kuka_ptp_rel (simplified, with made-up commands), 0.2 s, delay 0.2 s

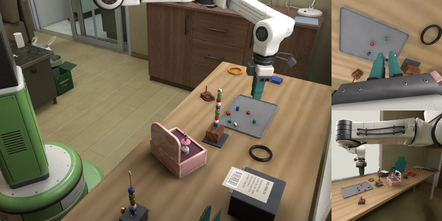R joints 6 89 102 74 -92 -79 126, 722 -400 891, 0 0 -100, -44 -90 0, 15. Torso joints 391. Base. Camera 60 -1052 1413, 36 75 -56, 90 -43 0

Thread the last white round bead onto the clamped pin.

PTP_REL {A1 3.60, A2 1.95, A3 -0.71, A4 2.20, A5 -1.42, A6 -0.94, A7 -5.55}
GRIP(10.8)
SET_torso({t1 -2.2})
